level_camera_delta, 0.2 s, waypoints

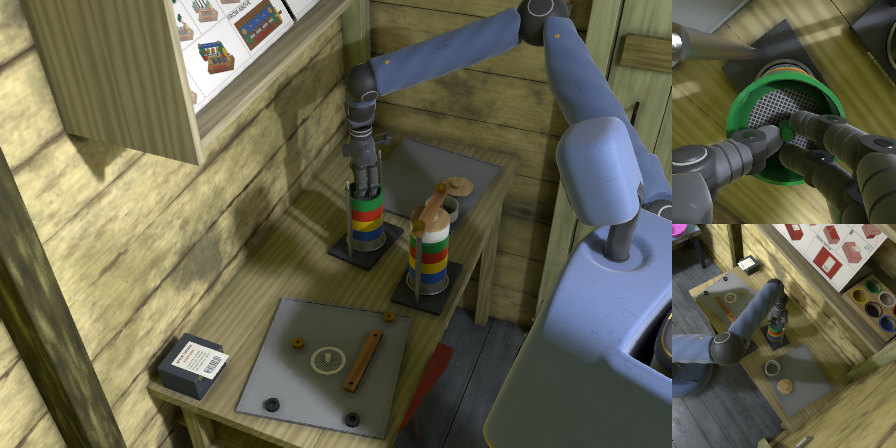R 9 1230 1583, -1 100 1, 30 1 -95, 1, tips 0 -13 176, 15 14 179, -15 7 176. Base. Camera 1432, -3 65 76, 100 5 0

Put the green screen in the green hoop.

R500506500500500500499t500505497i500493497m500500500 B500500500
